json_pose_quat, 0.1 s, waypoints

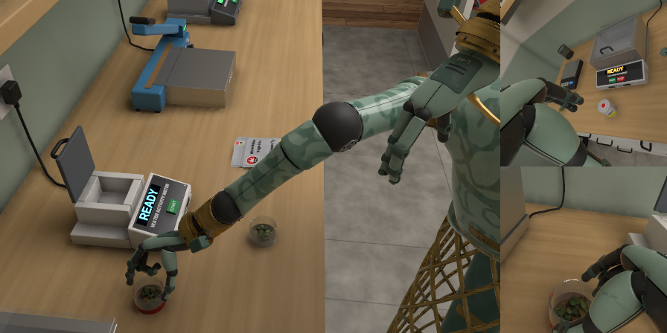R 581 -322 37, 54 25 -81, 42 -91 0, 38, tips 13 5 104, 13 75 105, 5 37 63. L 346 -46 386, 0 0 -100, -100 0 0, 81, tips 13 10 103, 18 -89 104, 3 -89 105. Camera 755 163 720, -48 -59 -65, -78 63 1
{"right": {"position": [0.581, -0.322, 0.037], "rotation": [0.066, -0.928, -0.205, -0.305], "gripper": 0.038, "thumb": [0.013, 0.005, 0.104], "index": [0.013, 0.075, 0.105], "middle": [0.005, 0.037, 0.063]}, "left": {"position": [0.346, -0.046, 0.386], "rotation": [0.000, -0.707, 0.707, 0.001], "gripper": 0.081, "thumb": [0.013, 0.010, 0.103], "index": [0.018, -0.089, 0.104], "middle": [0.003, -0.089, 0.105]}}

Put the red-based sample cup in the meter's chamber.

{"right": {"position": [0.581, -0.321, 0.037], "rotation": [0.065, -0.929, -0.205, -0.300], "gripper": 0.031, "thumb": [0.013, 0.010, 0.104], "index": [0.013, 0.068, 0.105]}}
